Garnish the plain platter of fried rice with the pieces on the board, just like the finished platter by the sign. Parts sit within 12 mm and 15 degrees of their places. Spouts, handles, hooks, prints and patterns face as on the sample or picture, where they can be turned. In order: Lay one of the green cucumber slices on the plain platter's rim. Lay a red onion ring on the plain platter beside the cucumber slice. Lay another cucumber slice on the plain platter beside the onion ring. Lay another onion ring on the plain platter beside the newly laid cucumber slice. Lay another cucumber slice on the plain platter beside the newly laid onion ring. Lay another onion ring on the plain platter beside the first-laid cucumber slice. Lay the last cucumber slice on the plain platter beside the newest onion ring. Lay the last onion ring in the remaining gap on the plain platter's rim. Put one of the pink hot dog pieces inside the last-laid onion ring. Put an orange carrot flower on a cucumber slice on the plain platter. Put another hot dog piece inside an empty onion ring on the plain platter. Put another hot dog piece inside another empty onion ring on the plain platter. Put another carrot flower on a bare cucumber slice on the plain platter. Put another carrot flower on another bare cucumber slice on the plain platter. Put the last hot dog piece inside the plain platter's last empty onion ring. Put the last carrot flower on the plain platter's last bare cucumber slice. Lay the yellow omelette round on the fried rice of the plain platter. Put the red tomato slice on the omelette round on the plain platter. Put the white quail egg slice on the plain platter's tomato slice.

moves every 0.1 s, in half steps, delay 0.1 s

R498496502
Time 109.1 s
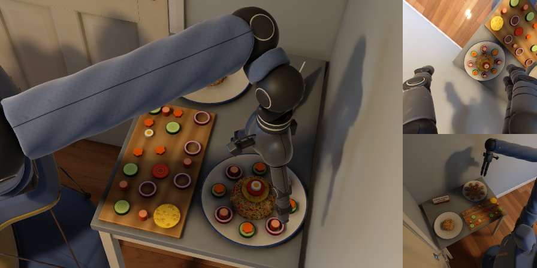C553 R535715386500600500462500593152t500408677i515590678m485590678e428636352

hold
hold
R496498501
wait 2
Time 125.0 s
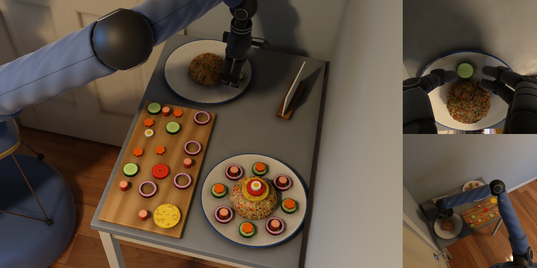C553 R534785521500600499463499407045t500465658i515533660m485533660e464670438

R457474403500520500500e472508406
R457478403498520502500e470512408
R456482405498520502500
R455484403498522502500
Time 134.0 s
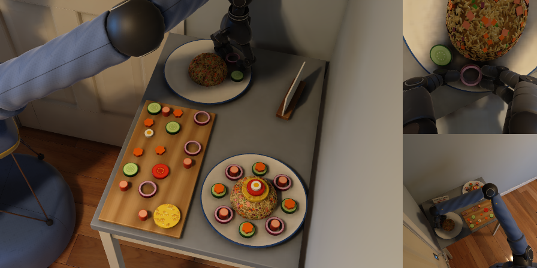C553 R533791541499600501435498576038t500470658i515531660m485531660e470675453

R498500500
R498498500500502500500
R498498500
hold
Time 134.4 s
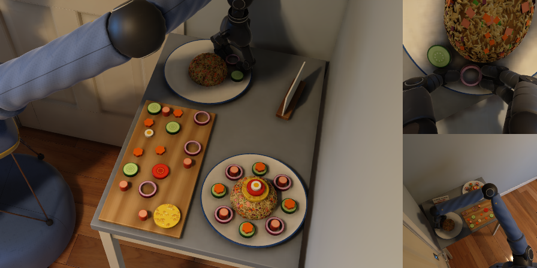C553 R533791541499600501436499577038t500470658i515531660m485531660e470675453

Rt500502500i500498500m500498499
Rt500501500i500499500m500499500
R498496500t500499500i500501500m500501500
Rt500498500i500502500m500502500
R498494502t500497500i500503500m500503500
R496484501
R496472499t500498500m500501500
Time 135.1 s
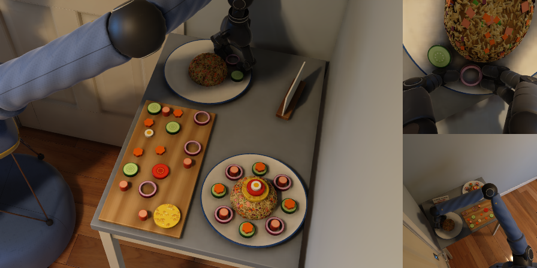C553 R533791541499600501436498577042t500468658i515533660m485533660e470675453

R493452496t500498500
R486440491e486484491
R459444469500506500500
R432456445500512500500t500499501
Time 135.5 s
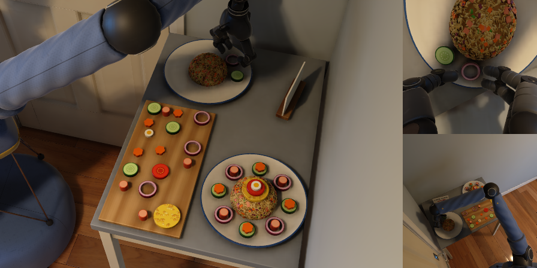C553 R532783540499600501436498577046t500466658i515534660m485534660e467671451

R416466431500514500500
R412476431498514500500
R412484431498514502500e476508407
R412488431500514502500
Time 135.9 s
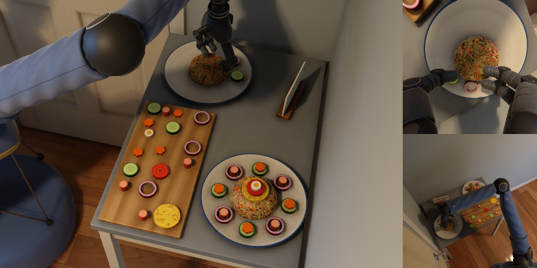C553 R516776527501600502444499583047t500465659i515534660m485534660e460668431

R413490429500514502500
R411492426497514504500
R411496428497514504500e472530410
R411500428500514502500e474540409
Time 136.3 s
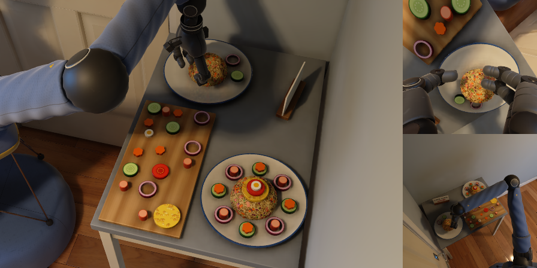C553 R498774511501600502453499588047t500465659i515534660m485534660e453671410

R413506429500514502500e472544410
R414510431498514502500
R428520442497512504500e466522438
R445526458497510504500e462496457
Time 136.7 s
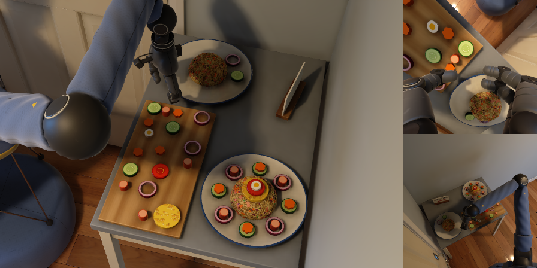C553 R480775496501600502462498592047t500465659i515534660m485534660e447680390

R468528477e475490481
R487526493e491494494
R498516500e500500498
hold
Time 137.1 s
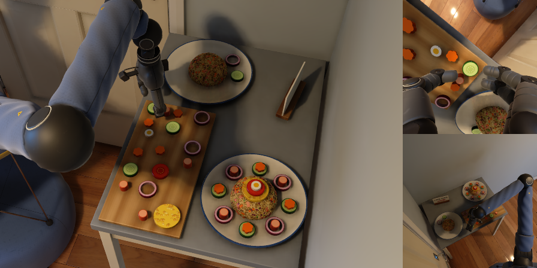C553 R472781490500600501466499594047t500465659i515534660m485534660e441678386

hold
R496496501
hold
hold
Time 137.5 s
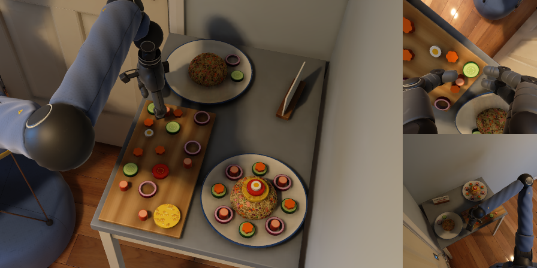C553 R472782490499600501466499594047t500465659i515534660m485534660e441678386

hold
R497498504
hold
hold
R498496500
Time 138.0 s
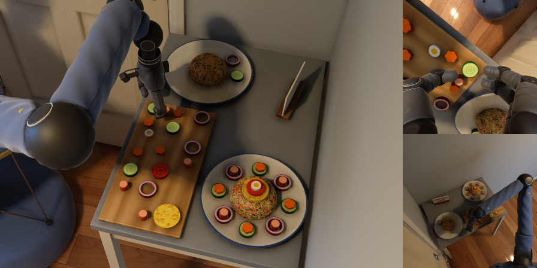C553 R472782490499600501466499594047t500465659i515534660m485534660e441677386

hold
R498510502e501504496
R496532501e499496504
R496540501e499494504
R496530501e504504499
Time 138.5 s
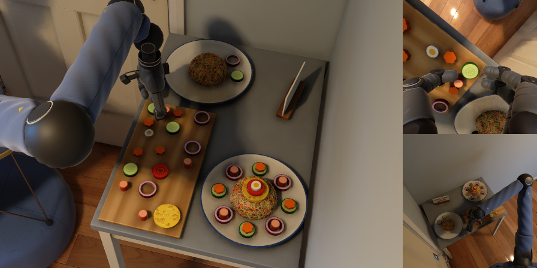C553 R472787490499600501466499594047t500465659i515534660m485534660e441676388

R496516499e506512493
R498506500e504512493
Re502510492
Rt500499500
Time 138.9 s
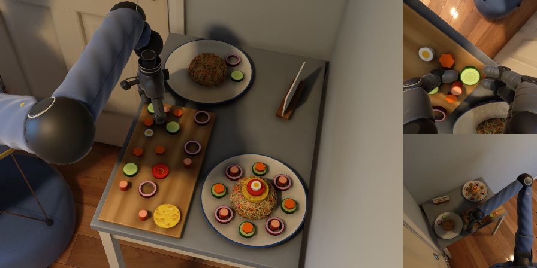C553 R472790490500600501466499594046t500465658i515534660m485534660e441676388

hold
Rt500504500i500495500m500495500
R498502502
R497502504m500495500
Rt500505501i500496501m500495501
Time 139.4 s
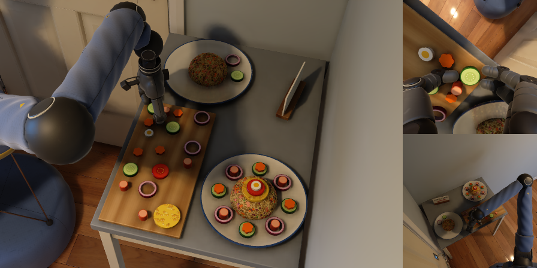C553 R472790490500600501466499594041t500467658i515531660m485531660e441676388

Ri500496501
Ri500496501m500495501
Rt500498500i500495500m500501500
Ri500495500m500501500
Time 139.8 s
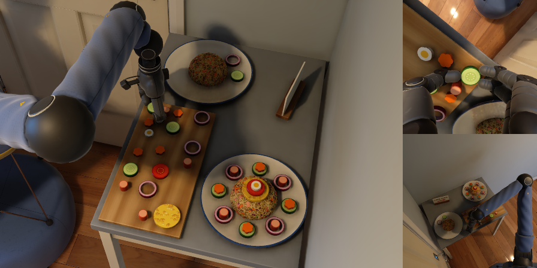C553 R472790491500600501466499594034t500471659i515527660m485527660e441676388

Rt500499500i500499500m500499500
Rt500503500m500497500
hold
Rt500504500i500499500m500497500
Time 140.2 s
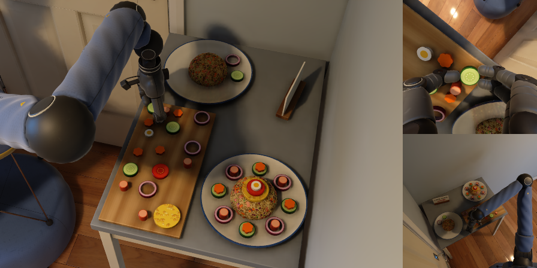C553 R472790491500600501466499594033t500470658i515525660m485526660e441676388

hold
Ri500498499
R498496500
R498488500
R498472502
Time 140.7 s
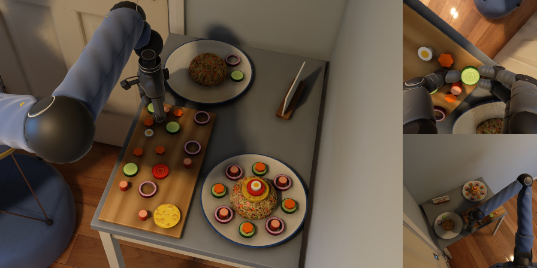C553 R472789490499600501466499594032t500471659i515525660m485526660e441676388

R499450506500498500500t500503499i500497500m500496499e475470501
R510442520500490500500e477454522
R529450545500478500500
R544468562500468500500
